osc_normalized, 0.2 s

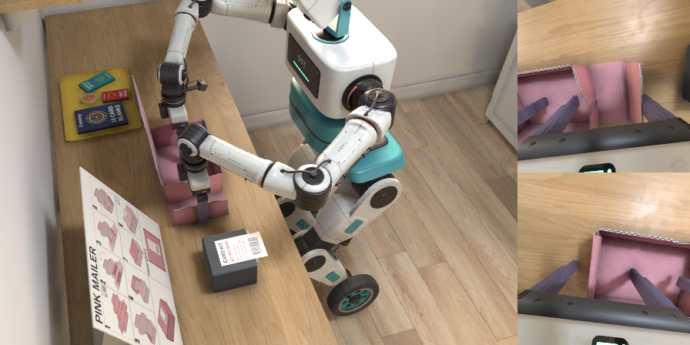R 493 -87 14, 0 1 -100, 9 100 1, 126. L 511 151 23, -2 -15 -99, 9 99 -15, 122. Base. Camera 748 1175 1199, -26 -65 -72, -93 37 1

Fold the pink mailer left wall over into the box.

[0.000, 0.000, 0.000, 0.000, 0.000, 0.000, -1.00, 0.004, -0.008, 0.085, 0.000, 0.000, 0.000, -0.87, 0.000, 0.000, 0.000]
